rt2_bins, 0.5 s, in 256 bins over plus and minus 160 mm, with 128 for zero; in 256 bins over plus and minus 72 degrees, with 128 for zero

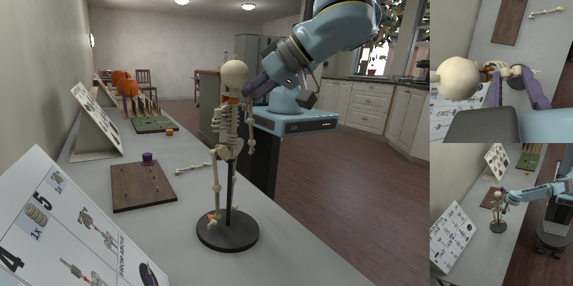R 509 -478 312, -57 -49 -66, -43 86 -27, 31. Camera 931 -744 363, -86 40 -31, 41 91 2

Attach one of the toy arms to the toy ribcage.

0 128 128 119 128 128 128 255
